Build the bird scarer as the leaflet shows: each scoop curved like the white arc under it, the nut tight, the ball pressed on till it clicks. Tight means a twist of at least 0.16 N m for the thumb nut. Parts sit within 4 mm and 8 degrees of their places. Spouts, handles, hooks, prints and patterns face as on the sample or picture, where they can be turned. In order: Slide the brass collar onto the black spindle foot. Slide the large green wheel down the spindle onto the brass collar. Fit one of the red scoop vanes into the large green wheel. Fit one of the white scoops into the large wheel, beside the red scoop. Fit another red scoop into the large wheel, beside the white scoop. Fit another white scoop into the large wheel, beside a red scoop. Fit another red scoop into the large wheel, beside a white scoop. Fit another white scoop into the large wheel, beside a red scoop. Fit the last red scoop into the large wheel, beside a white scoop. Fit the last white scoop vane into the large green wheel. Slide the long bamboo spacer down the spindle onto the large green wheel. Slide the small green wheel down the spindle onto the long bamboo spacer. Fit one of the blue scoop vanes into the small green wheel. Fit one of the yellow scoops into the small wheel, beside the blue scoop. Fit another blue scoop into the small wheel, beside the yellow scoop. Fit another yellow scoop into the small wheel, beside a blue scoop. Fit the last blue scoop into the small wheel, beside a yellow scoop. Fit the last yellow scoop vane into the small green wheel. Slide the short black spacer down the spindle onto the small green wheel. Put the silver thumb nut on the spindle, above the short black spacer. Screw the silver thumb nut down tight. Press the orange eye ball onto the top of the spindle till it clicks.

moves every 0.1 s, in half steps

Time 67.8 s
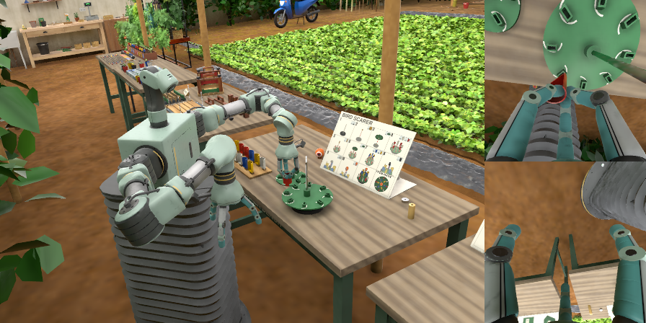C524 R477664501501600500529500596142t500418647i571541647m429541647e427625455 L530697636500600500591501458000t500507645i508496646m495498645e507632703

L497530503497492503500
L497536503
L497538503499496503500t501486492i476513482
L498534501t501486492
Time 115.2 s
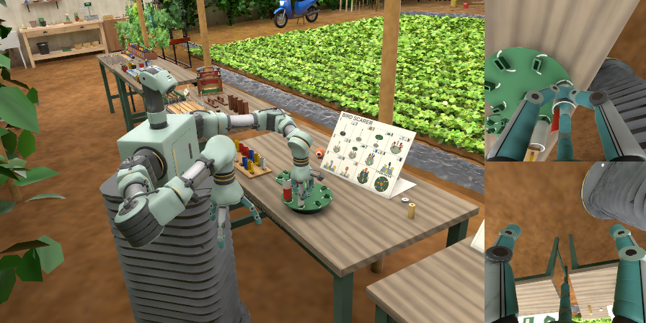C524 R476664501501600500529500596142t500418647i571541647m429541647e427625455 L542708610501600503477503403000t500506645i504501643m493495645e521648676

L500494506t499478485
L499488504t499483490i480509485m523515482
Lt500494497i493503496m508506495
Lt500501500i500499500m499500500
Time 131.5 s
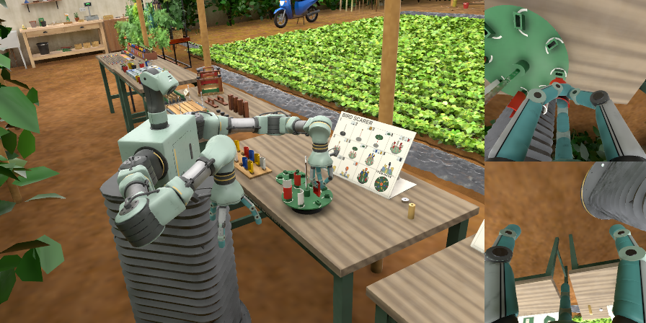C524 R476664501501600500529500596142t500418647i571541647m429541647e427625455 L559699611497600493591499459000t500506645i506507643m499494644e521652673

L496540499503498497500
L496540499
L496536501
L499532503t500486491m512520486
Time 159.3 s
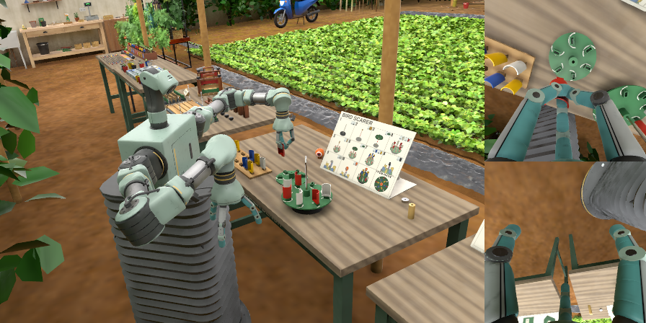C524 R477664501501600499529500596142t500418647i571541647m429541647e427625455 L534691695500600500599500488000t500506644i507506642m499493644e473637730

L576492385500460500500
L576492385499460498500m512520486
L576492385499458498500
L575492383499458498500
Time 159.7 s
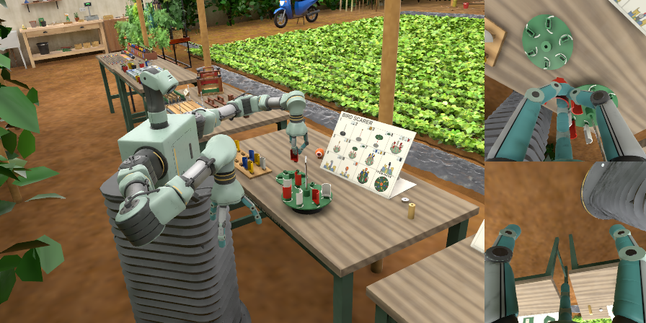C524 R477664501501600499529500596142t500418647i571541647m429541647e427625455 L547690676500600500599500512000t500507644i508506643m499494645e492643718

L574492385500458500500
L574494385500460500500
L573498388500460500500t500489493i481500490m509518489
L570504393499462498500t500492496i485497495m505514493e578498392
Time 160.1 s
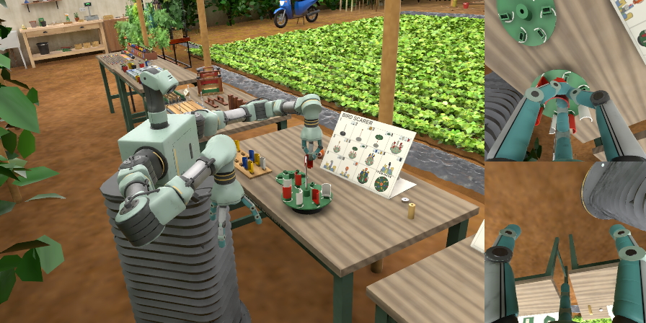C524 R477664501501600499529500596142t500418647i571541647m429541647e427625455 L560689657499600500594501535000t500507645i509506643m499494645e508645701

L559516409501468497500e557502410
L545524431501476497500t500489494i482499492m508517490e542504427
L526530458t500486491i479501488m512518487
L512528479t500491495i485498494m506514493
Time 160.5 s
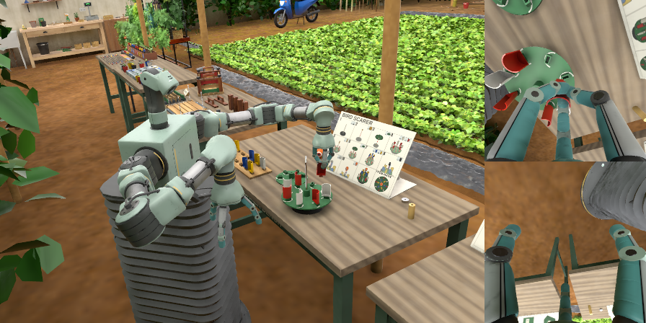C524 R477664501501600500529500596142t500418647i571541647m429541647e427625455 L569693643500600501587500550000t500508645i510505643m498494645e516645688

L503520495t500490494i483499492m508515491
Lt500488493i480500490m510517489
L498502501t500491495i485498494m506514492
Lt500490494i483499492m508515491
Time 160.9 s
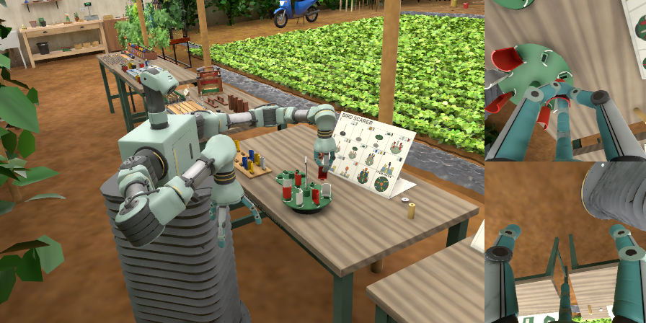C524 R477664501501600499529500596142t500418647i571541647m429541647e427625455 L570696642500600500586500550001t500508645i510505643m498494645e516647687

Lt500488493i480500490m510517489
Lt500489493i482500491m509516490
Lt500488493i480500490m510517489
Lt500485491i478502487m513519486
hold
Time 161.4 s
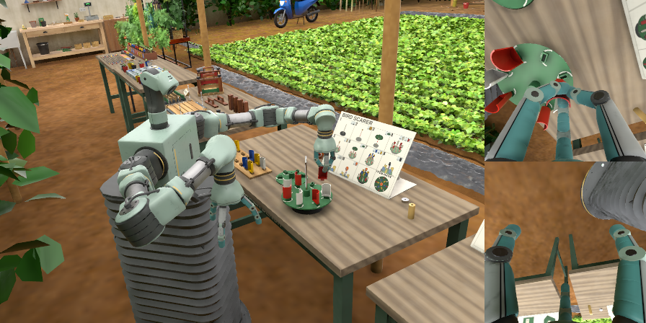C524 R477664501501600500529500596142t500418647i571541647m429541647e427625455 L570696642500600500587500550000t500508645i510505643m498495645e516647687

Li477502487
hold
hold
hold
L499496503
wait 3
L496492501500496500500
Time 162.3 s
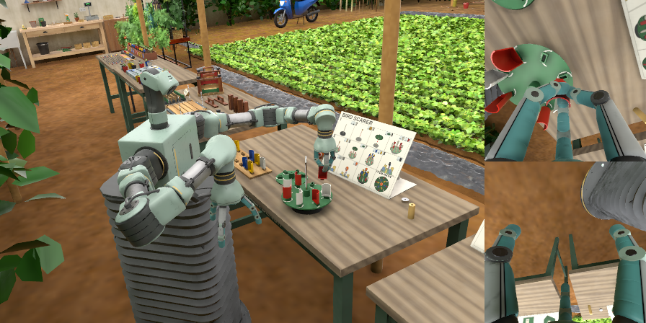C524 R477664501501600500529500596142t500418647i571541647m429541647e427625455 L570696643500600500587500550000t500508645i509506643m498495645e516647687

L496486501500492500500
L496484501499480498500
L496486499499468498500
L496490499501460497500e501494497
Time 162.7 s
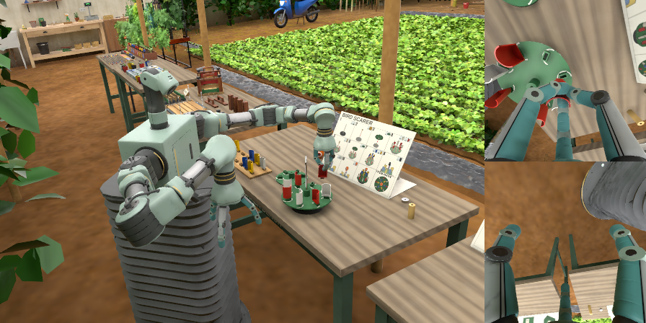C524 R477664501501600500529500596142t500418647i571541647m429541647e427625455 L570694643501600500581499558000t500508645i509506643m498495645e516647688

L496492499501456497500
L496492499501456496500
L496494499499454496500
L494496500499454496500
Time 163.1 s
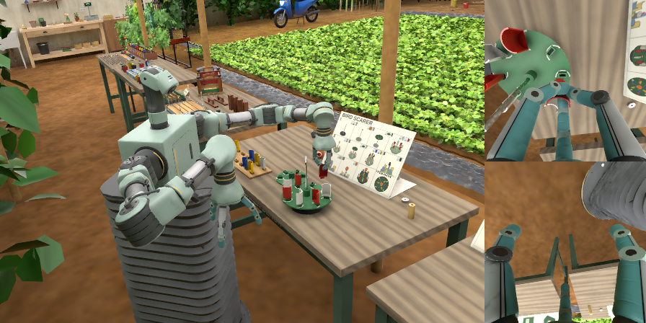C524 R477664501501600500529500596142t500418647i571541647m429541647e427625455 L570693642502600501564498577000t500508645i509506643m498495645e516646688

L494496500499454496500e503498497
L494498500501456496500
L493496498501456496500
L493498498499456496500e500500500
